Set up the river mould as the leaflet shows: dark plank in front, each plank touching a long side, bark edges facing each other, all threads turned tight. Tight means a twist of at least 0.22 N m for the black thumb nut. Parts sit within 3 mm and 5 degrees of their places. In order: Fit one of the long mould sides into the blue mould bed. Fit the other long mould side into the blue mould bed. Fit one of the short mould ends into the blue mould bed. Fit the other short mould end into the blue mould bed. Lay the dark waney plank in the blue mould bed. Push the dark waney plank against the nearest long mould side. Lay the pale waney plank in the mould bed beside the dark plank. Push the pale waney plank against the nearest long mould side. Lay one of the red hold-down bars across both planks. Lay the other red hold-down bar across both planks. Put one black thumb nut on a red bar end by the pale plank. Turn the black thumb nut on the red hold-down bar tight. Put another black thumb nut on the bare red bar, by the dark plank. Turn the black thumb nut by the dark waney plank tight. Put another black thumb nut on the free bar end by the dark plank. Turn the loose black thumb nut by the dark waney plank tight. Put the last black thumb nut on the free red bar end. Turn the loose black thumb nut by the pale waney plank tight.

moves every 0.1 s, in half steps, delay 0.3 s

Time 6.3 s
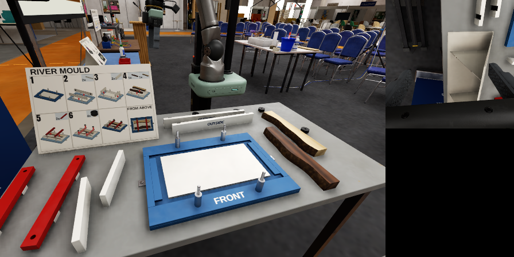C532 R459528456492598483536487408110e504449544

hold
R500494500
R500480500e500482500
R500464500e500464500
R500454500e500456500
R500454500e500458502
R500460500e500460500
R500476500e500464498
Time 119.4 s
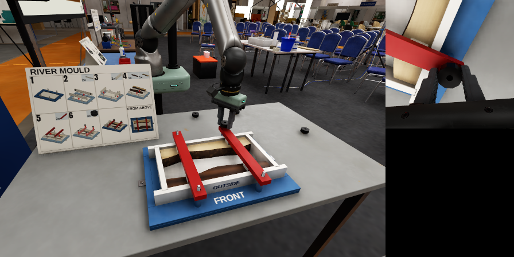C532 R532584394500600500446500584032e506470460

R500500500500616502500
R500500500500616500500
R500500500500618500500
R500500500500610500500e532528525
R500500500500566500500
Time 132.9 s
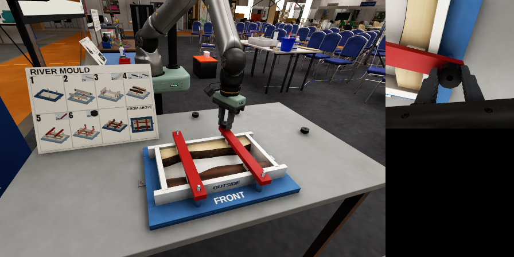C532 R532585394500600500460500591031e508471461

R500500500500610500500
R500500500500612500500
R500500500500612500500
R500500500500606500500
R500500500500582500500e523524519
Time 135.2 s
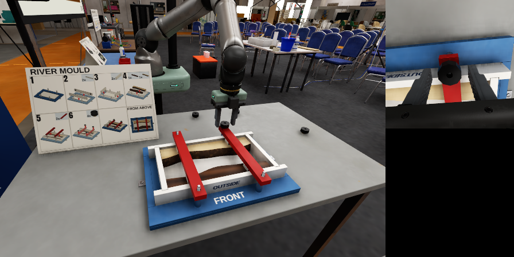C532 R532580394500600500596500527052e519479473

R510494527504462501500
R512500537507448503500
R512504541507442505503
R513508543507440505500
R515506542507440505500
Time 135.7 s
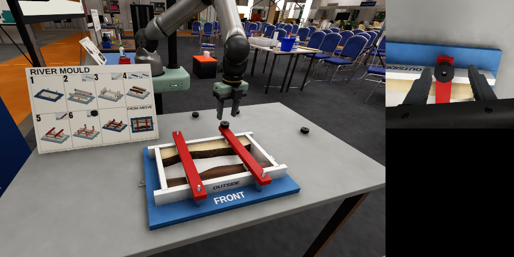C532 R534576399498600503585500553052e517474475

R514504540505440507500
R512506541503440508500
R512508541503440508500
R512506539503440508500e504496528
R514506540501440508500
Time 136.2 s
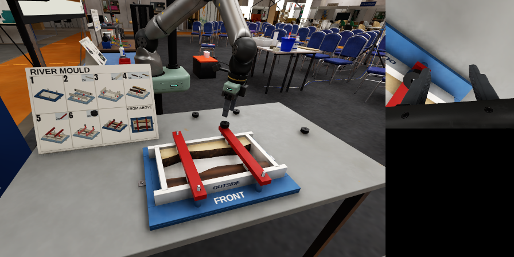C532 R537578411489599505542500591055e517471480

R514506538501440508500
R512506537501440508500
R514506538499440508500
R514504538497440509500
R516506538497440507500
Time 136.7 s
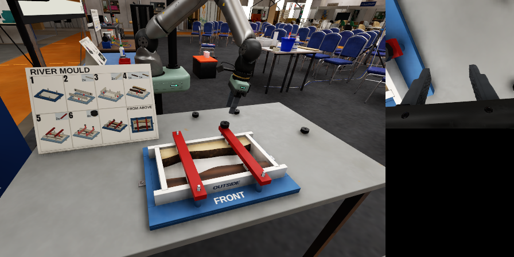C532 R541580422481598498485500599055e517469487

R516506536495440507500
R516504538495440507500
R516504538495440507500
R516506536495440505500
R518506536492440503500
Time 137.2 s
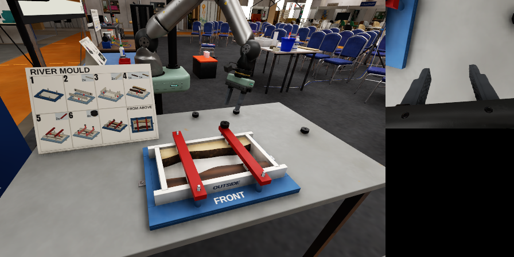C532 R545581432480596482433500574055e515466497

R520506535492440503500
R520506537492440503500
R520506537492440503500
R520506539492440501500
R522506539492440499500
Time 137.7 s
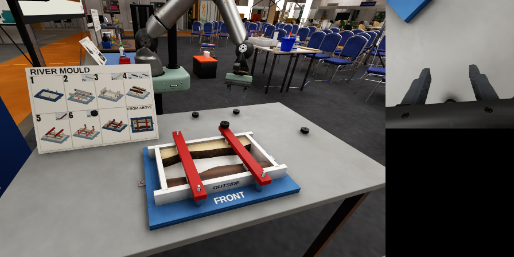C532 R550583442492594467403500525055e512462506

R522504539492442499500
R520506541491442497500
R520508539493442497500
R520512537493446497500
R514520528495460497500
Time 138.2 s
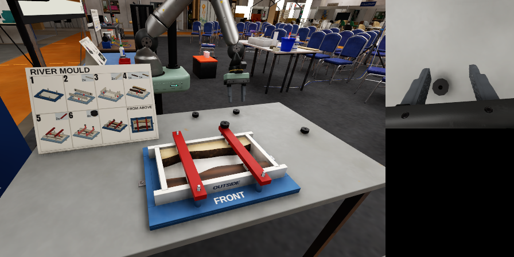C532 R556585453513591461405500468055e508459512

R509528519498476498500
R503534508500488500500
R500538502500496500500
R500524500
hold
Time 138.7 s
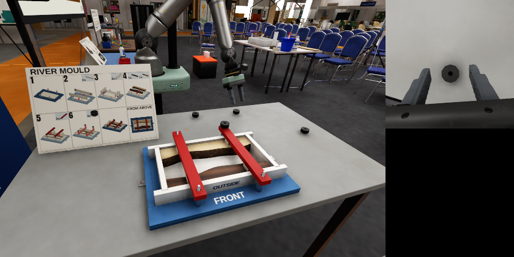C532 R559591460527589464420500439055e510461514

R500500500
hold
hold
R500496498500506500500
R502498498500512500500
R502516500500510500500
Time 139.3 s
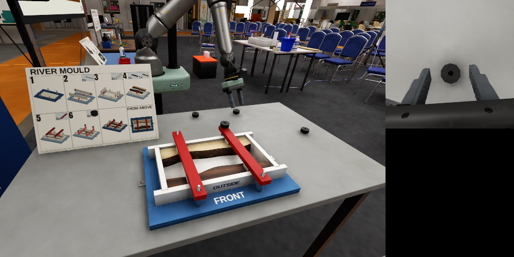C532 R559594460527589464420500439055e513463514

R500536500500506500500
R500544498
R500538500
R500522500
hold
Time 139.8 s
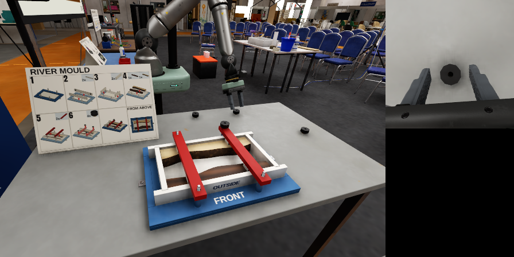C532 R560599459525589462416500445055e517469516

hold
R498500500500500500460
R498500500500500500460
R500500500500500500460
R500500500500500500490
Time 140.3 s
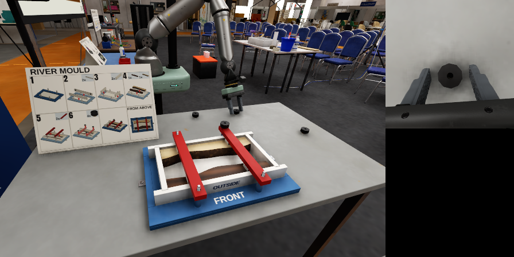C532 R560603459525589462416500445055e518471517

R500500500500500500490
R500500500500500500490
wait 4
R500480500
R500454498
R497424492500498500500
R493406483
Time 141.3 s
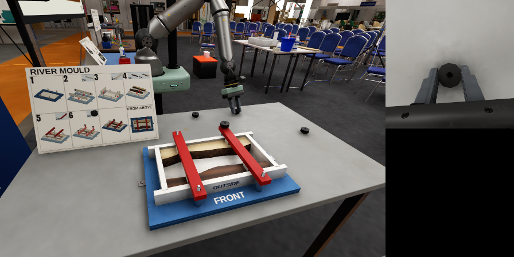C532 R560602459525589462416500445031e518470516

R483406456500494500500
R473422427500490500500
R465448406500488500500
R462468399500486500500
R462484395500486500500
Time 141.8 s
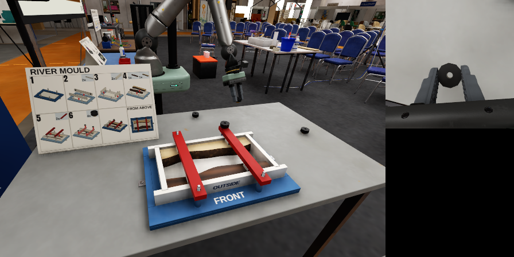C532 R557580452527589463418500442031e501452505

R460492395500486500500
R460498399500486500500
R462500399500488500500
R462500397500488500500e442510398
R460500397500486500500e434514401
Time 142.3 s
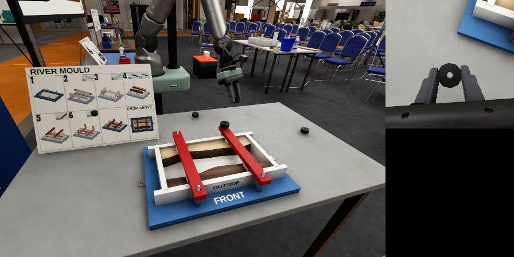C532 R546574425531589467427500432031e488448476

R458500395500486500500e426522400
R457500391500486498500e418530403
R457500391500484498500e415538408
R457500391500484500500
R455500390500486500500
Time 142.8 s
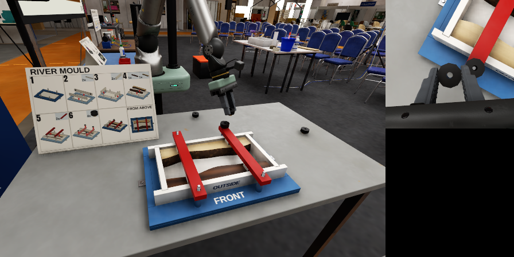C532 R536574396534589471436499423031e470453449

R457500391500486500500
R457500391500486500500
R457502391500486498500
R457502391500486498500
R457500393500486500500
